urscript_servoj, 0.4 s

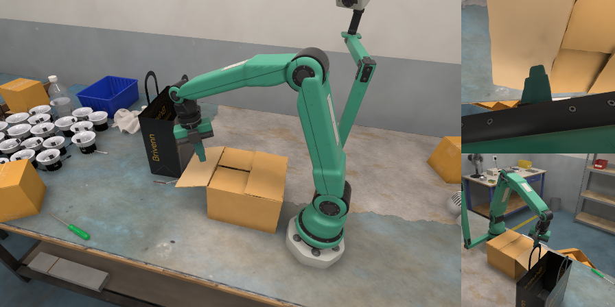R joints 12 18 97 79 55, 390 -80 961, -25 5 -97, -89 -40 21, 0. Camera 167 494 1472, 17 -76 -63, -97 -24 3
servoj([0.2010, 0.3206, 1.6955, 1.3830, 0.9626])
rq_move(255)

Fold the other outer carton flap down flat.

servoj([0.1120, 0.7303, 1.1962, 1.6817, 0.8097])
